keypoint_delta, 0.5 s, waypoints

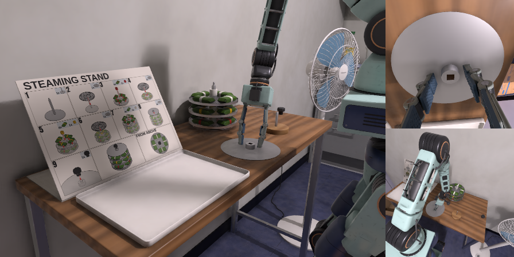R 199 349 947, -14 94 -31, 91 0 -42, 53. Base. Camera 379, 0 31 95, 100 -1 0

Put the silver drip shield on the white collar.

R500500500528500487472500513 B500500500
